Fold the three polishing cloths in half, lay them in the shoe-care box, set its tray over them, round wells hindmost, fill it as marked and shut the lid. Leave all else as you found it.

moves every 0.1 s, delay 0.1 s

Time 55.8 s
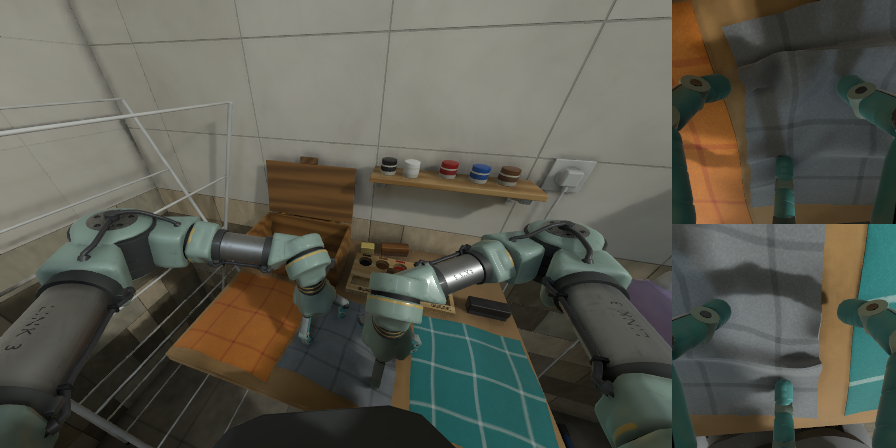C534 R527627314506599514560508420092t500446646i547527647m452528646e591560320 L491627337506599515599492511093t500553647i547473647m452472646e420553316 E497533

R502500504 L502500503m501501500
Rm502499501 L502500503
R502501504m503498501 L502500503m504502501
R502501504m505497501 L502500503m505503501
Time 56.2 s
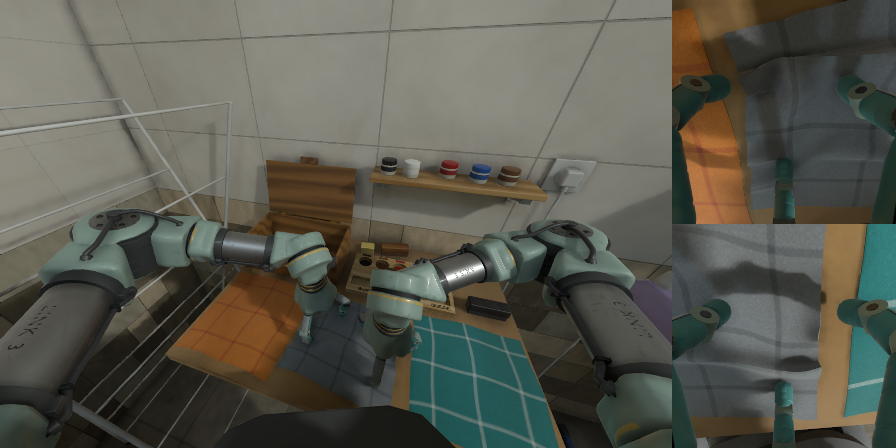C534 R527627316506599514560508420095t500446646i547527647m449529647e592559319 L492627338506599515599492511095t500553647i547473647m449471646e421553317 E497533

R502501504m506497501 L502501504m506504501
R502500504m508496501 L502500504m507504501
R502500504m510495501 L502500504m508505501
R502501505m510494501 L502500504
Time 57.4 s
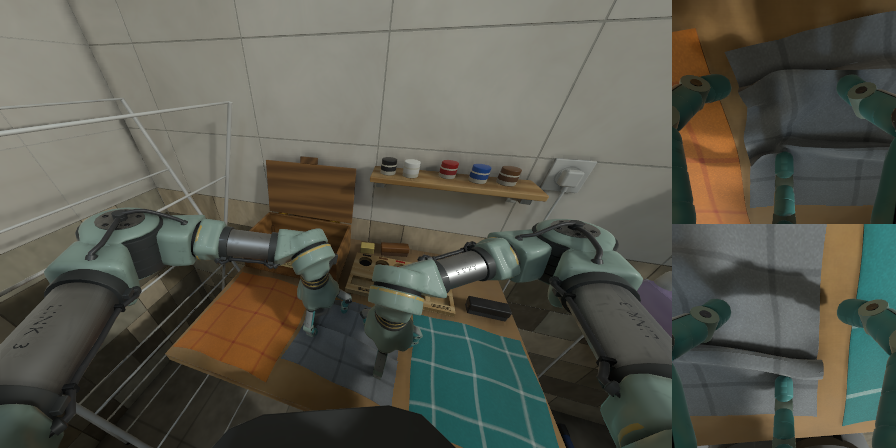C534 R529627318507599515560508420089t500446646i547527647m457525647e593559319 L493627340507599515599492511089t500554647i547473647m457475647e422553317 E497533

Lm500499500
Rm500500499 Lm499499500
Rm500501499 Lm499499500
R499500498m499501500 L499499498m498498500
R498500496m499501500 L498500496
R498500495 L498500495m497498501
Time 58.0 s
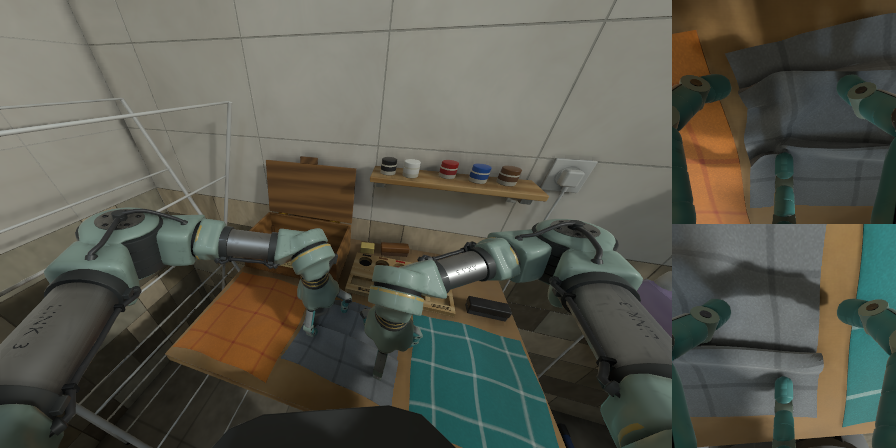C534 R529627318507599515560508420089t500446646i547527647m456525646e593559318 L493627340507599515599492511090t500554647i547473647m456475646e422553316 E497533

R498500495m497502500 L498500494
R498500495m496503501 L498500494m496497501
R497500494m495504501 L497501494m494496500
R497501494m493504501 L497501494m493496500
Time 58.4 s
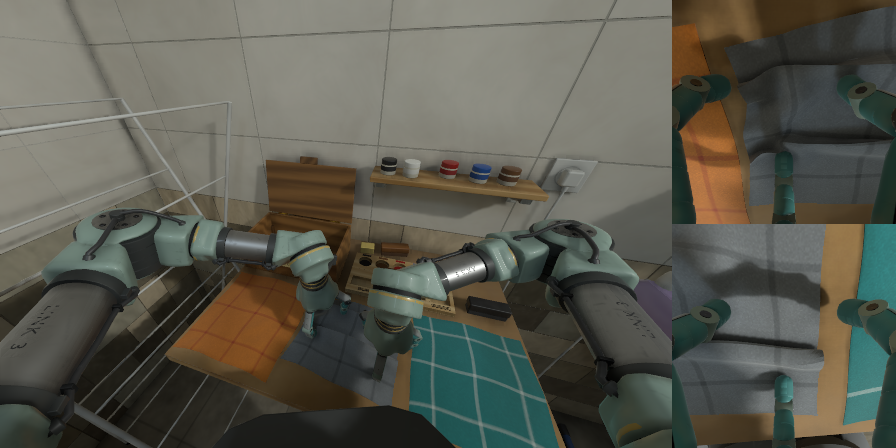C534 R528627317507599515560508420088t500446646i547527647m458524646e592559319 L492627339507599515599492511089t500554647i547473647m457475647e421553316 E497533

R497501494m492505501 L497501493m492495500
R497501494m490506501 L497501493
R497501493m488507501 L497501493m491494500
R497501493m486508500 L497502493m490494500
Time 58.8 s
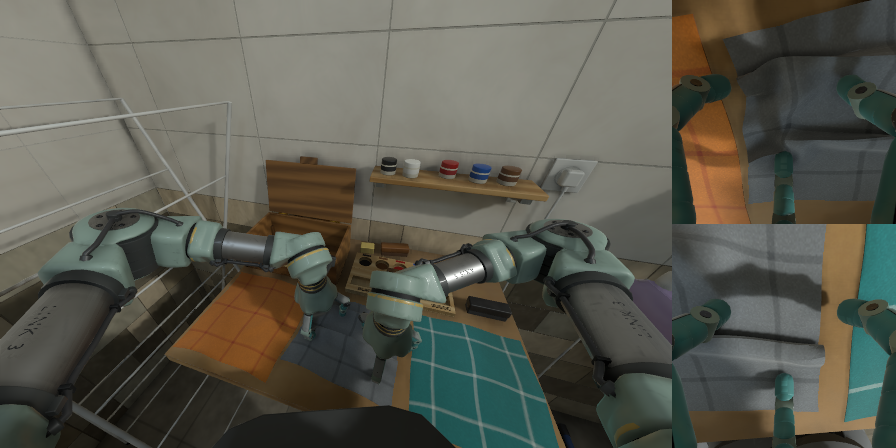C534 R527627316507599515560508420087t500446646i547527647m460524646e591559319 L491627337507599515599492511089t500554647i547473647m457475647e420553316 E497533

R498501493m485508500 L497501493m489494500
R498501493m484509500 L497501493m488494500
R498501493m483509500 L497501493m488493499
R497501493m483510500 L497502493m488493499
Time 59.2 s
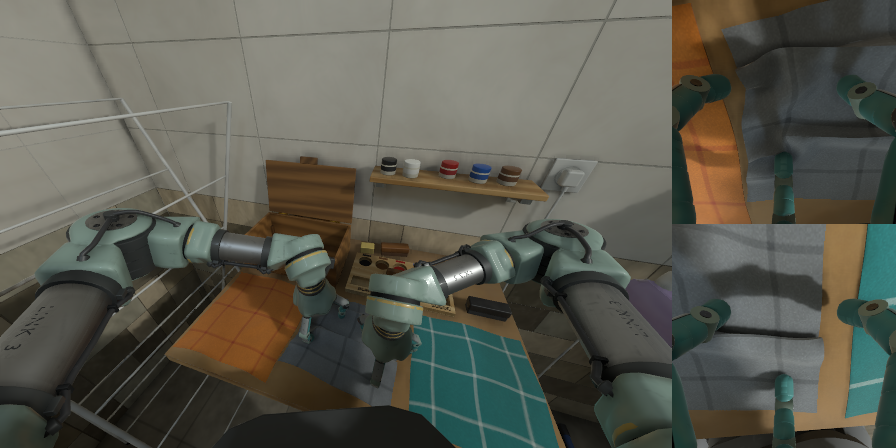C534 R527627314506599515560509420088t500446646i547527647m458524646e590559319 L491627336507599515599492511090t500554647i547473647m456474647e419553316 E497533

R497502493m483510499 L497502494m488494499
Rm482510499
Rm482510499 L498502496
Rm481511499 Lm489494500
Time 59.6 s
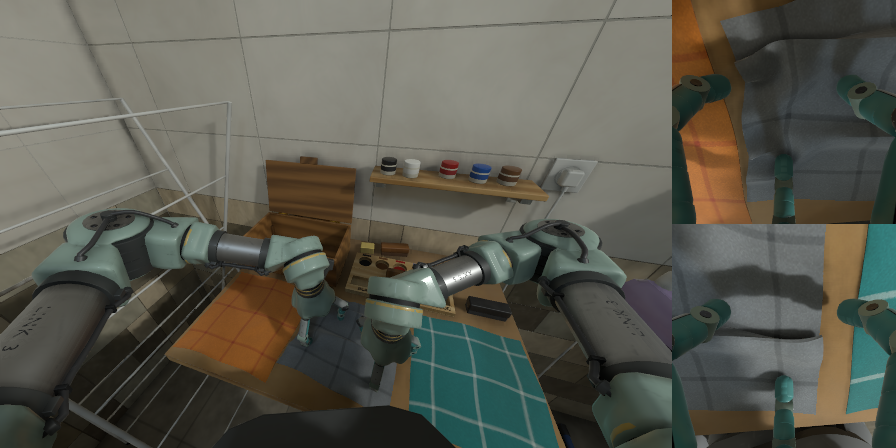C534 R526627313506599515560509420089t500446646i547527647m457525647e589560320 L490627335507599515599492511091t500554647i547473647m454473646e419553315 E497533

hold
Rm480511498 Lm488494500
Rm480511498
R499502497m480511498 L499501497
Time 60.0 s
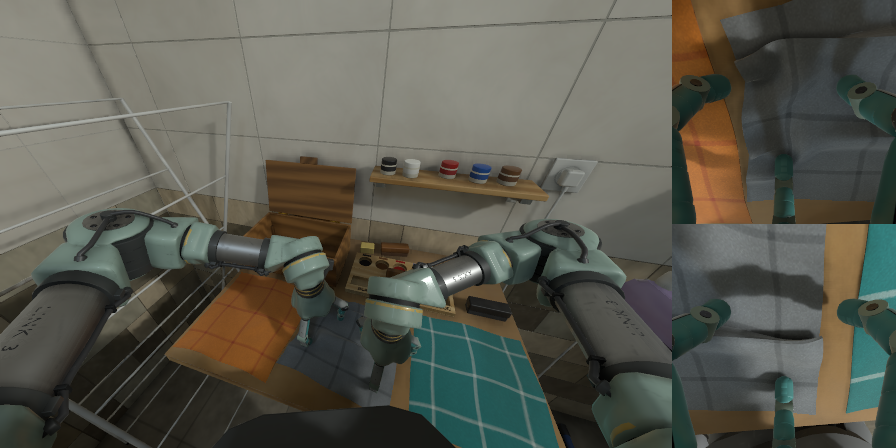C534 R526627313506599515560508420091t500446646i547527647m455526646e589560320 L490627335506599515599492511091t500554647i547473647m454473646e419553315 E497533

R499499497m480511498 L499499497
R500497498 L499496497501500499500
R501493500 L499493498
R502491503502500499500m490506498 L500490500
